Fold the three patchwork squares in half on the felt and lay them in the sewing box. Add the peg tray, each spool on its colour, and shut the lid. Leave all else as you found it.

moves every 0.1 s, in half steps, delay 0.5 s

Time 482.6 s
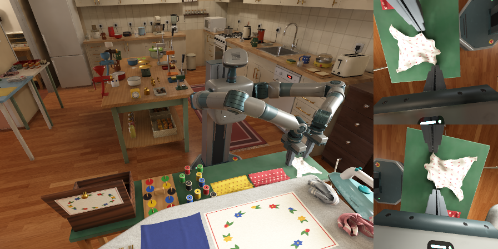C532 R640712462507600502528500404002e556611466 L670712477492600497472500596001e727635545

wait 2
R497498502 L499498503
hold
R497498502
R497498502
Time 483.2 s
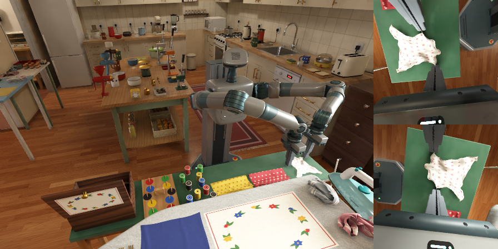C532 R639712463507600502528500404002e555611466 L670712477492600497472500596001e727635545

L498498501
R495498503
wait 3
R497498502
hold
hold
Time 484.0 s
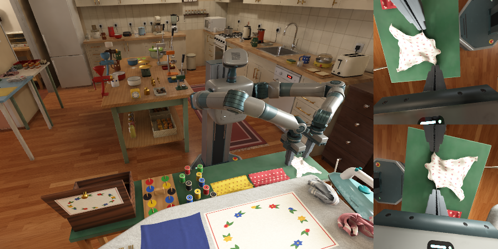C532 R639712463507600502528500404002e555611466 L670712477492600497472500596001e727635545

R498498504 L501498502
R496498505
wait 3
R497498502
hold
R495498503
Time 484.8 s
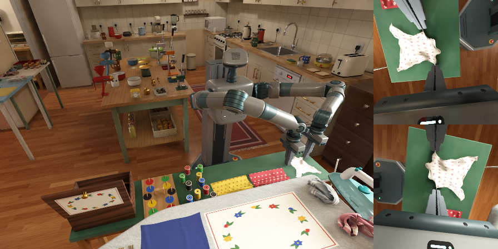C532 R639712463507600502528500404002e555611466 L670712477492600498473500596001e727635545

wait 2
R497498502
hold
R497498502
R497498502
L499498503
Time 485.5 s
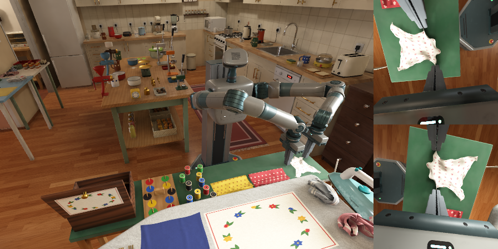C532 R638712464507600502528500404002e554611466 L670712477492600498472500596001e727635545

R497498502
hold
R497498502
R497498502 L498498501
hold
R497498502
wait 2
R497498502
hold
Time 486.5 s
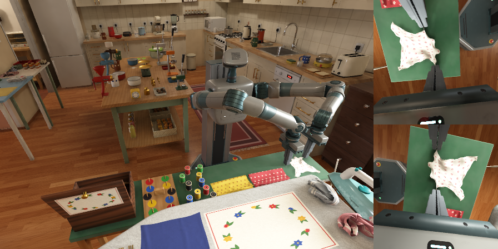C532 R638712464507600502528500404002e554610466 L670712477492600497472500596001e727635546

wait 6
R497498502
L499498503
R494498506 L500498504
R493498507 L500498507
R492498510 L501498509
R490498511e502494503 L500498512
R489498512 L500498512
R488496515 L501496513
R488496515 L501496513
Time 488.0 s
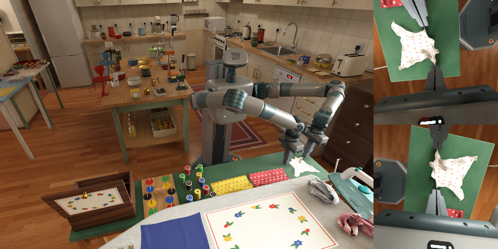C532 R637712465507600502528500404002e554610466 L671712477492600497472500596001e727635546

R486498516 L501498516
R486498516 L501498516
R486498519 L501498516
R486498519 L501498516
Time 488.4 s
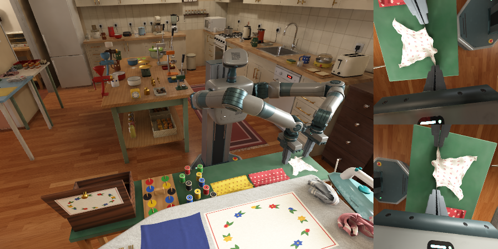C532 R636712466507600502528500404002e553609466 L671712479492600497472500596001e728636547

R486496519 L502498518
R485498517 L502498518
R486498516 L502496518
R486498516 L501496516
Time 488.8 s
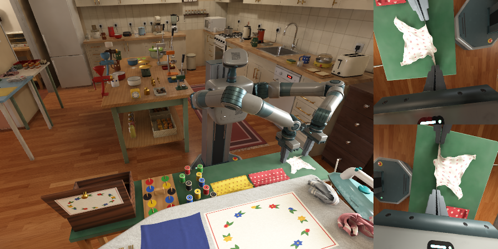C532 R634712469507600502528500404002e552607467 L671712481492600497473500596001e729636549

R486498516 L501498513
R488498515 L501498513
R490498514 L500498512
R490498511 L500498512
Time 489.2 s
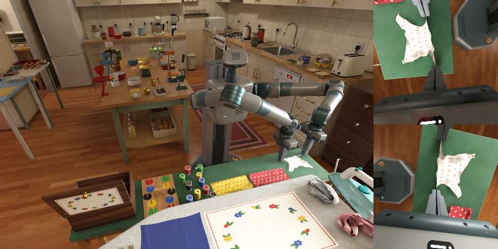C532 R632712471507600502528499404002e551605467 L672712484492600497473500596001e730636551

R491498508 L499498510
R493498507 L500498507
R494498506 Le499496498
L499498503
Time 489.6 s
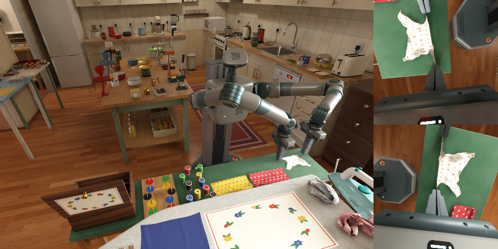C532 R630712474507600502528500404002e550604467 L673712486492600497472500596001e731636553

hold
hold
hold
R497498502
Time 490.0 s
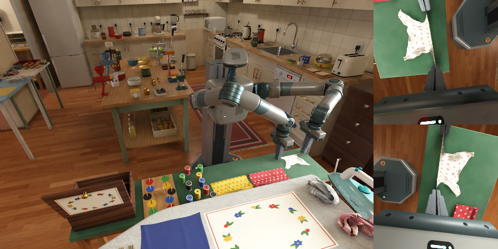C532 R629712475507600502528500404002e549603468 L673712487492600497473500596001e731637554

R494498502 L499498503
R492498503 L499498506
R490498504
R490498504 L499498506
R489498505 L499498506
R489500505 L500498507
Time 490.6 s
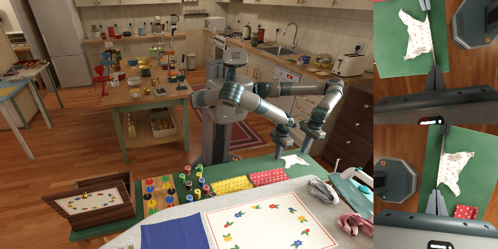C532 R629712475507600502528500404002e550603468 L673712487492600497473500596001e731636555

R489500505
hold
R493498504 L499498503
hold
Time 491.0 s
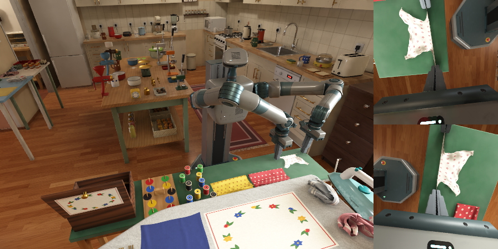C532 R628712475507600502528500404002e549603468 L673712488492600497472500596001e731636555

R497498502
hold
hold
R498498501500500500507 L497498502502500499510
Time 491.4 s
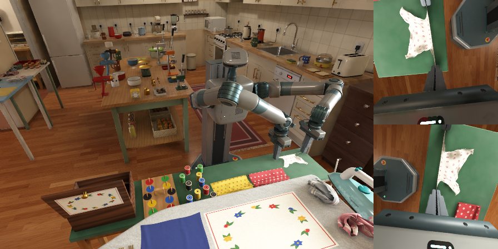C532 R627712476507600502528500404002e548602468 L673712488492600497472500596001e732636556

R498498501500500500516 L497498502502500499517
R501498502 L496498500
R501498502500500500507 L496498500499500498507
hold
R498496501500500500505 L497496502500500500504
R497494502 L498494501500500500500
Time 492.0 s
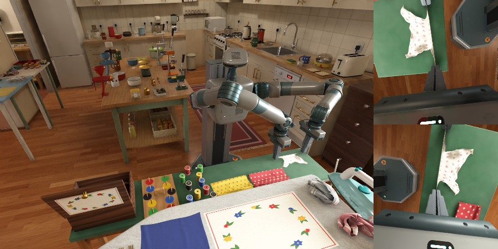C532 R627712476507600502528500404008e548602468 L673712489492600498472500596009e732636556

R496490500 L498490501
R494484499 L499484498500502500500
R494478494500500500504 L500478496500506500504
R494472490 L500470488500510500500
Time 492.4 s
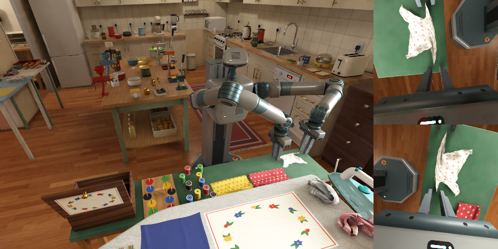C532 R627712476507600502528500404025e548602468 L673712489493600498472500596025e731636555

R492468484 L500466481500514500500
R494468480 L499466477500518500500
R495474477 L497472473500522500500
R499484472 L495484465499526498500
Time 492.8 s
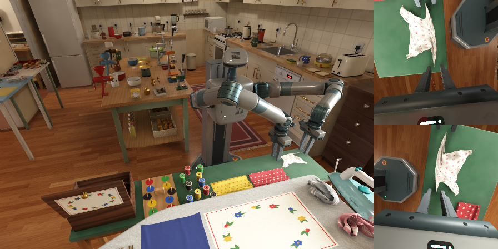C532 R627711476507600502528500404030e547602468 L673711488493600498473500596029e731636555

R505494466 L490494454499528498500e479494456
R508504460499498498500 L486504440499532498500e472498442
R512510455501496497500 L480508427500536500500e466498432
R510512453501496497500 L477510422498538501500
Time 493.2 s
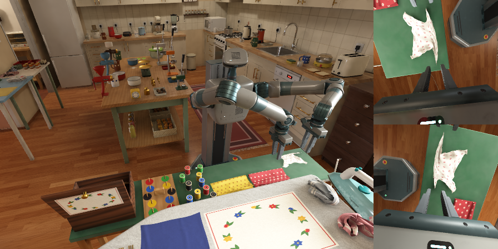C532 R626706474507600502528500404034e545600468 L673706486492600499479500598033e730634554

R512512455501496497500 L475510423498536501500
R508508464499496498500 L479508437497530499500
R506506472e508516495 L483506454497522499500
L490502473
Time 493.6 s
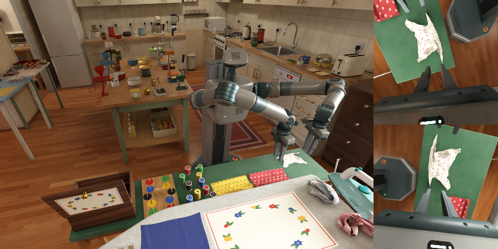C532 R627705468507600502528500404034e544602466 L673705479493600500495500600033e728633547

L492500488499506498500
hold
hold
hold
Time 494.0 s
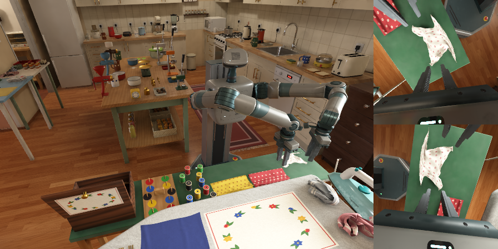C532 R629707461508600503530500405034e544607464 L669707467492600501515500599033e722633536

R498498501
R500500500 L497500502
R502504499 L495504503
R503510501499500503500 L493510504499500498500
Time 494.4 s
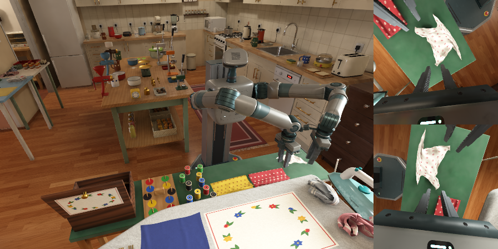C532 R630708459508600502531500405034e545607464 L668707463493600501521500598033e720634533

R504516500 L494516506
R503518501 L494518506
R503518501 L496518505499500498500
R500516500 L497516502
R498514501 L497512502
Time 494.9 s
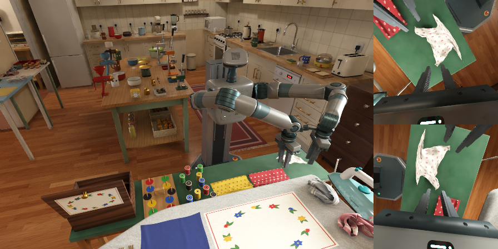C532 R630708459508600502531500405034e545608464 L668708463493600501521500598033e720634533

L497508502
L497504502
hold
hold
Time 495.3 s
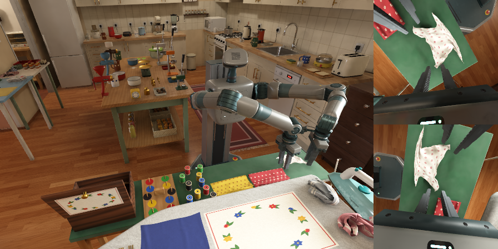C532 R631711459507600502531500405034e547610464 L667711464494600501521501598033e720635533

R498500501500500500496 L498498501500500500497
hold
R498500501500500500495 L498498501500500500495
hold
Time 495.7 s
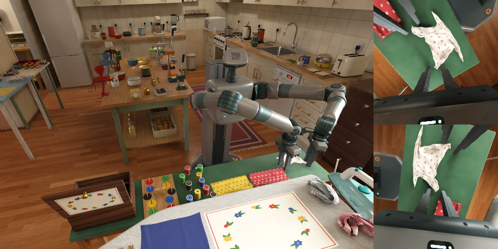C532 R631713458507600502531500405034e548611463 L667713464494600501521501598033e720636532

R498500501500500500493 L497498499500500500493
hold
hold
hold
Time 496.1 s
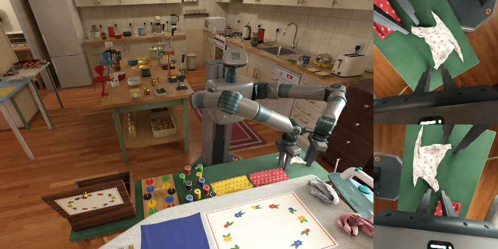C532 R631713459507600502531500405030e548611463 L667713464494600501521501598030e720636532

R497500499499500498494 L498498501500500500494
hold
hold
hold
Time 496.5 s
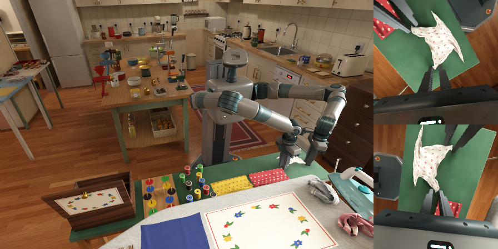C532 R631713459507600502531500405019e548611463 L667713464494600501521501598019e720636532

hold
R498500501500500500495 L498498501499500498495
hold
hold
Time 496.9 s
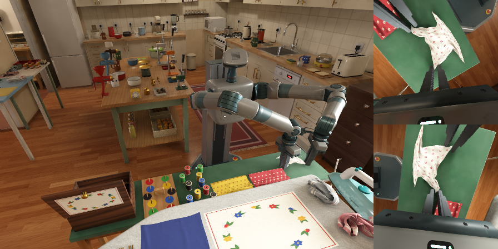C532 R631713458507600502531500405013e548611463 L667713464494600501521501598013e720636532

hold
R497500499500500500495 L498498501500500500495
hold
hold
R498500501
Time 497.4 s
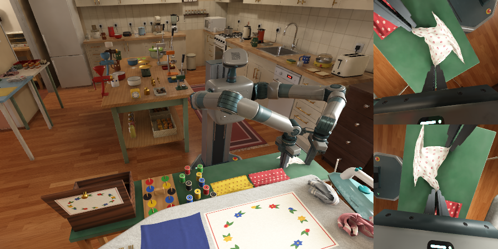C532 R631713459507600502531500405006e548611463 L667713464494600500521501598005e720636532

hold
R497498499 L497498499
hold
hold
